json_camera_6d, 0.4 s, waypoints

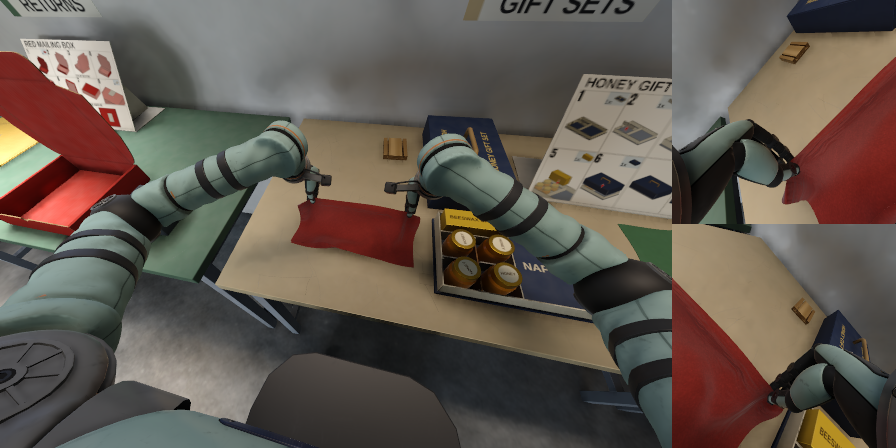R 176 -34 533, 0 70 71, 19 -70 69, 0, tips 12 29 105, 18 40 105, 3 39 104. L -59 -66 567, 1 71 71, -20 70 -69, 0, tips 15 -33 104, 17 -45 104, 3 -38 105. Base. Camera 510, -4 -58 -82
{"right": {"position": [0.176, -0.034, 0.533], "rotation": [-0.981, -0.135, 0.138, 0.193, -0.698, 0.689], "gripper": 0.000, "thumb": [0.012, 0.029, 0.105], "index": [0.018, 0.040, 0.105], "middle": [0.003, 0.039, 0.104]}, "left": {"position": [-0.059, -0.066, 0.567], "rotation": [0.980, 0.133, -0.145, -0.196, 0.696, -0.690], "gripper": 0.000, "thumb": [0.015, -0.033, 0.104], "index": [0.017, -0.045, 0.104], "middle": [0.003, -0.038, 0.105]}, "base": [0.000, 0.000, 0.000]}

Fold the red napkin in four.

{"right": {"position": [0.189, -0.048, 0.602], "rotation": [-0.981, -0.135, 0.140, 0.194, -0.706, 0.681], "gripper": 0.000, "thumb": [0.015, 0.052, 0.096], "index": [0.016, 0.027, 0.099], "middle": [0.004, 0.034, 0.102]}, "left": {"position": [-0.049, -0.081, 0.637], "rotation": [0.981, 0.133, -0.142, -0.194, 0.704, -0.683], "gripper": 0.000, "thumb": [0.015, -0.052, 0.096], "index": [0.017, -0.036, 0.100], "middle": [0.004, -0.032, 0.102]}, "base": [0.000, 0.000, 0.000]}
